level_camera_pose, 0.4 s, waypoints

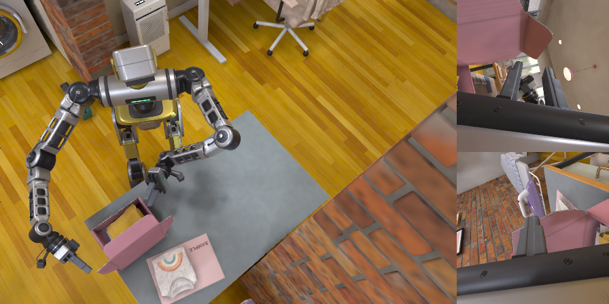R -386 1349 148, 76 35 -55, -21 93 30, 0. L -192 1315 397, -25 -27 -93, -27 -90 33, 30. Base. Camera 1546, 8 90 42, 100 -8 0
R404837287576535445479593530000 L452829349475473407473410533030 B500500500

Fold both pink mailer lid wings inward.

R404837287576533444480594529000 L454829351482476405475407528024
